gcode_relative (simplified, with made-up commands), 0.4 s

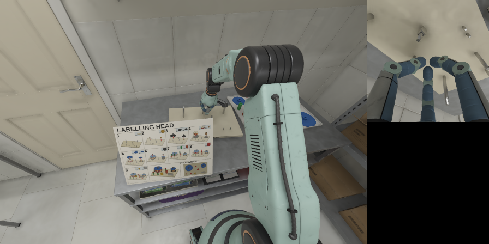R 601 -66 964, 12 0 -99, -18 98 -3, 8, tips 0 -12 146, 10 6 146, -10 6 147. Base. Head -12 50. Camera 45 194 1564, 63 -14 -76, -21 -98 0

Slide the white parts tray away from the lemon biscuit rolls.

G91 G1 X-30.3 Y-75.3 Z5.4 A1.9 B1.5 C-16.7 S101.3
M100 (thumb) 0.0 -45.0 0.3
M100 (index) 39.6 23.3 0.1
M100 (middle) -39.6 23.2 0.1
